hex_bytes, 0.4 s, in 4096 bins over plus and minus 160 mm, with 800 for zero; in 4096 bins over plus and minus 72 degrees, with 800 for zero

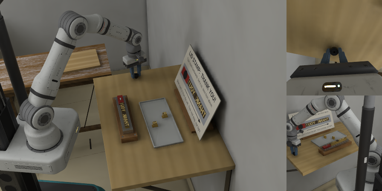R -99 1222 1623, 0 100 0, -87 0 -50, 26. Camera 1242, -3 64 77, 100 5 0

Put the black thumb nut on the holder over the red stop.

84F84968F7FE8007F9FFF
